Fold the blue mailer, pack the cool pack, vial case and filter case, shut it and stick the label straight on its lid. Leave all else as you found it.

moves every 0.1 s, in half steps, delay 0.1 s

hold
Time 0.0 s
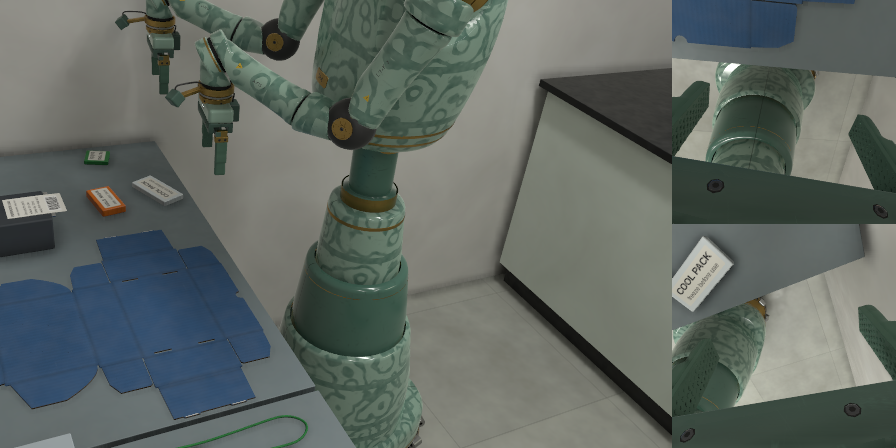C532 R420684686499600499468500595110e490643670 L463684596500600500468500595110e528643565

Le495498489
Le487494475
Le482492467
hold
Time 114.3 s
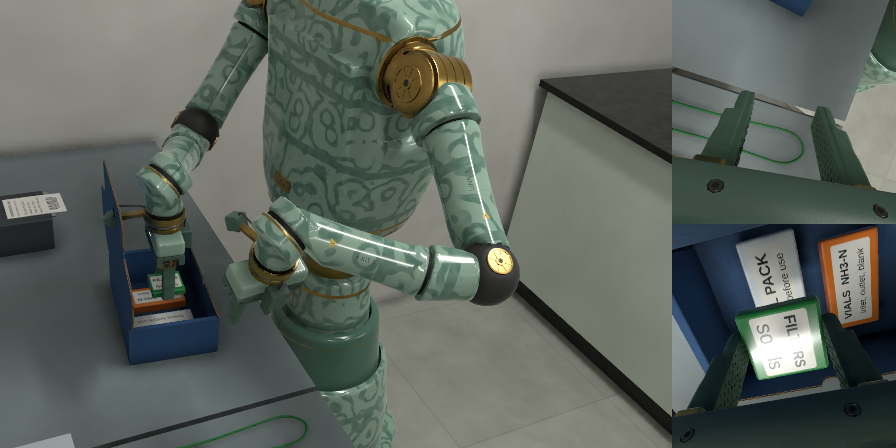C532 R452714527500600501462499592057e454670598 L492691485480593532584500554045e574651471

hold
hold
R500500500500500500500
R500518500
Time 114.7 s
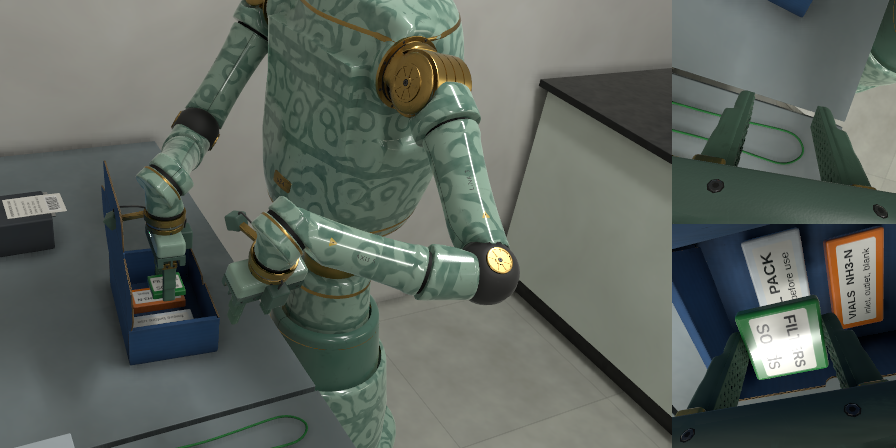C532 R452714527500600500462500593057e454670599 L492691485480593532584500554045e574651471

R500550500
R502574499
R502580499
R500568500
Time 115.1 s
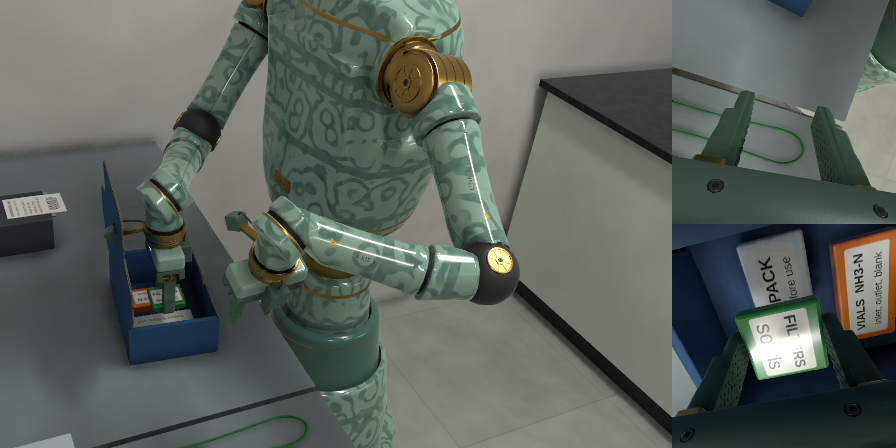C532 R452725527500600501462499593057e456671599 L491691485480593532584500554045e574651471

R501548502
R501526502498500501511
hold
hold
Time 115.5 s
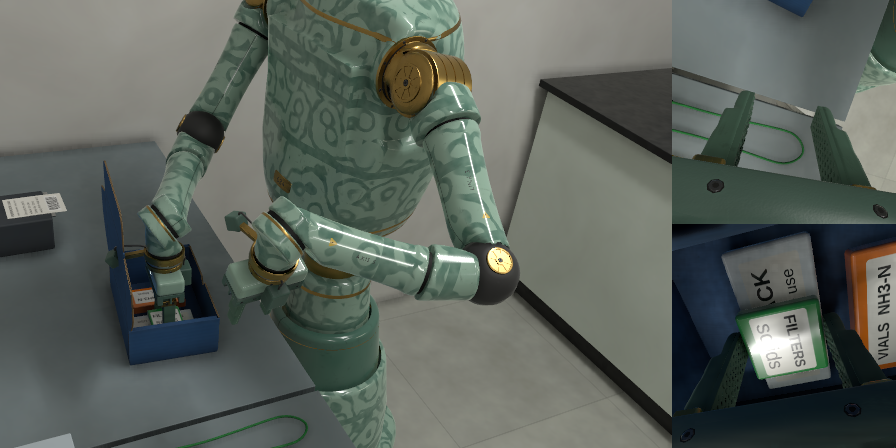C532 R452734527500600500462500593068e457672599 L491691485480593532584500554045e574651471

hold
hold
hold
R502452499
R500406500500498500500
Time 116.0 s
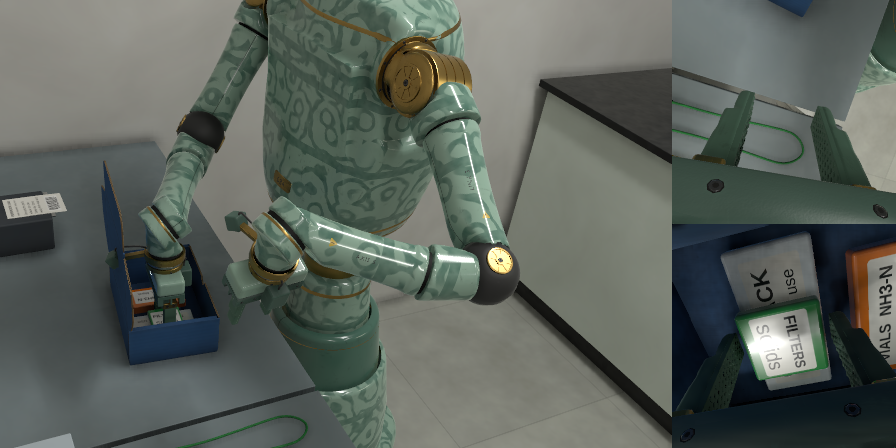C532 R452728526500600500462500593068e457672599 L491691485480593532584500554045e574651471

R495388509494490502500
R490400522490478502495e472502531
R482422540483460505500
R476440551475446508497
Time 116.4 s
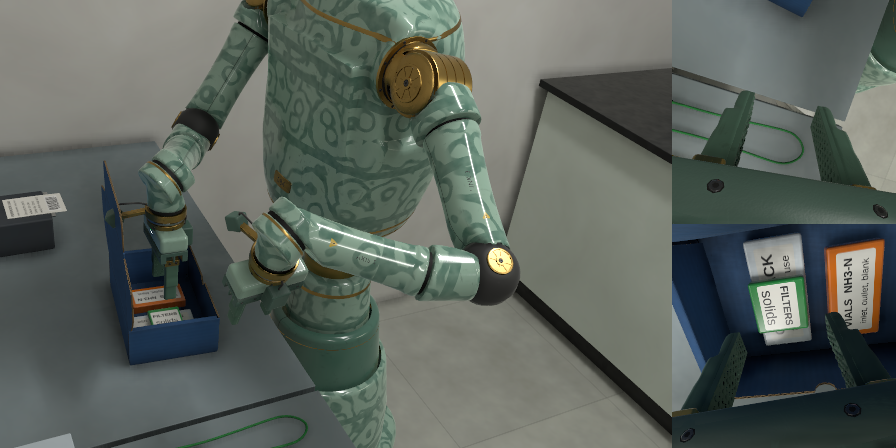C532 R450711531498600492448506585063e451673606 L492691485480593532584500554045e574652471

R475452560472440510500
R478452561472438510497
R478452561472438510500
R477452559472438510497
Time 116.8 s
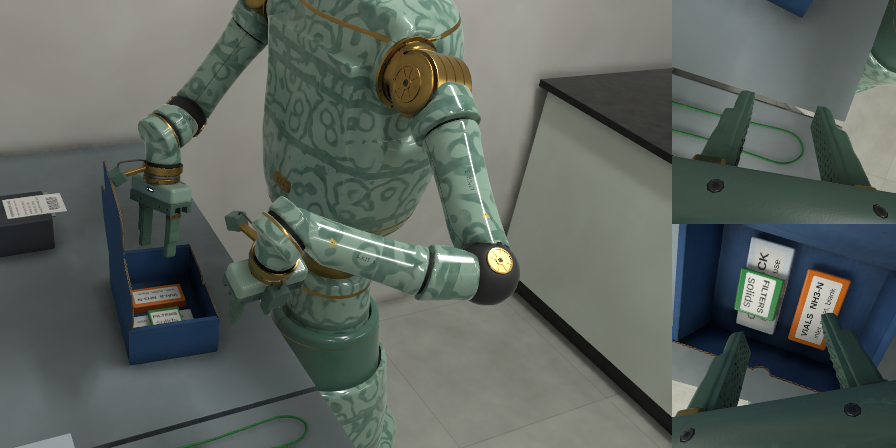C532 R445700543499596470417516553057e444674627 L491691485480593532584500554045e574652471

R477452559470438511500
R480452561469438509497e491484603
R481452562469438509500e496480599
R482452562470438511497e498474594
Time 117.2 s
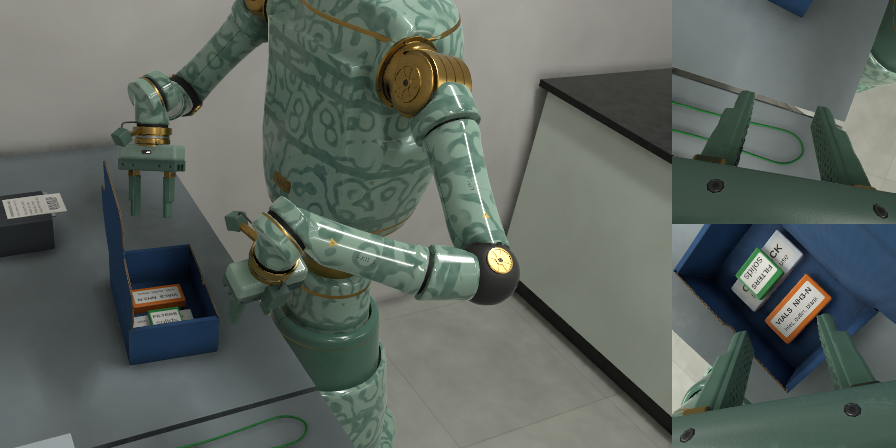C532 R440689557512586450401516502048e440670648 L492691485480593532584500554045e574652471

R482450562470438511500e498468588
R481450564472438510497e500464578
R482450566472440510500e501464569
R484454561472444510500
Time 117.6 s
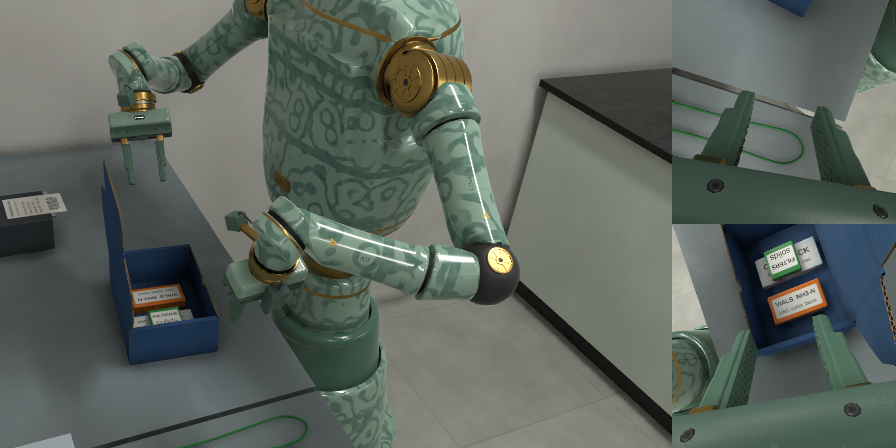C532 R436680568528577443407506463045e440663665 L491691485480593532584500554045e574651471

R490472539481462506500
R497488514
R500498500
hold
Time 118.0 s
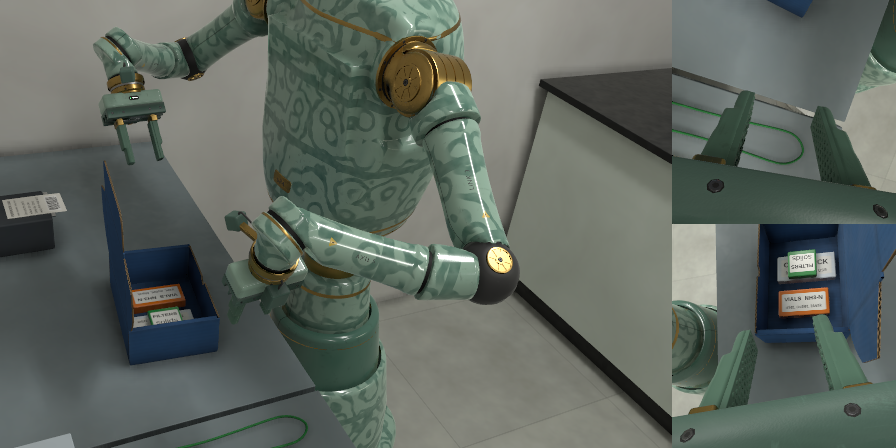C532 R435676573535573442415500448045e440660669 L492691485480593532584500554045e574651471

hold
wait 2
R503502501
hold
hold
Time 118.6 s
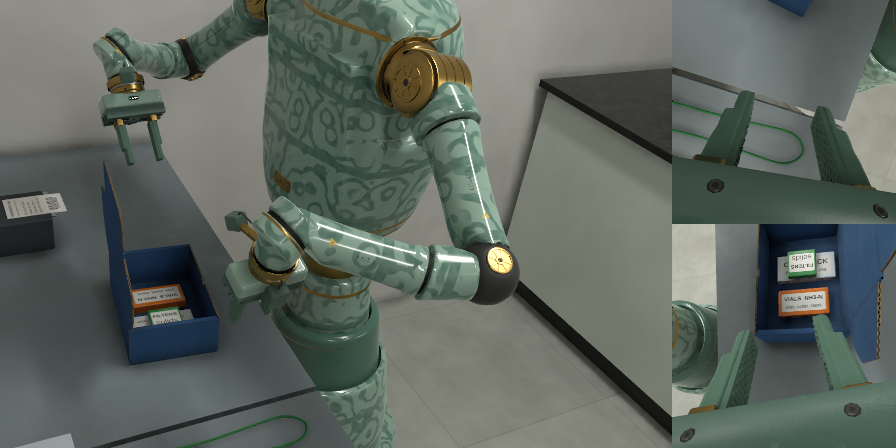C532 R435677573536573442415500448045e440661669 L491691485480593532584500554045e574651471

hold
B496500498
B485499491
B469498481
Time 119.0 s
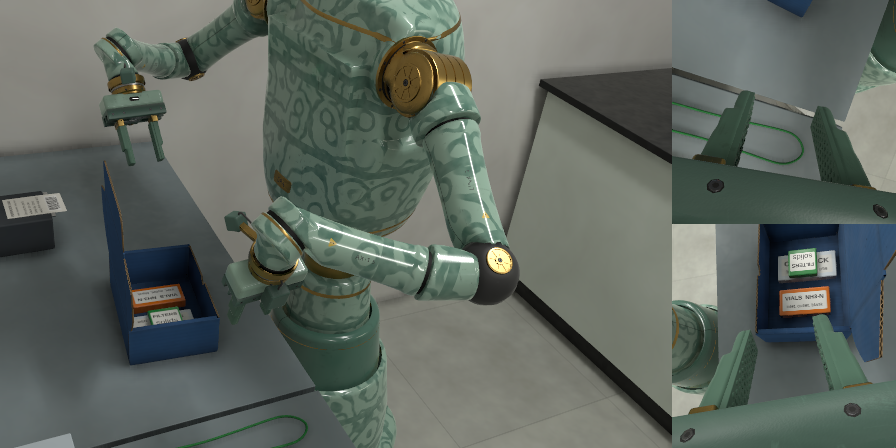C532 R437677576535573442414500449045e442661672 L492692487481593532585499553045e575651472

B455497473
B446497467
B443497465
B445497467
